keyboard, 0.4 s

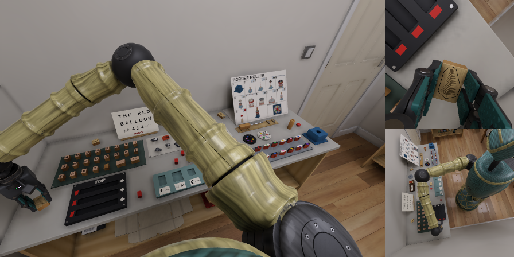R -569 596 300, -1 100 0, -67 -1 -75, 34. Base. Head -40 40. Camera 681, 0 64 76, 100 0 0

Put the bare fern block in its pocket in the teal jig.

> d54 w17 e16 x8
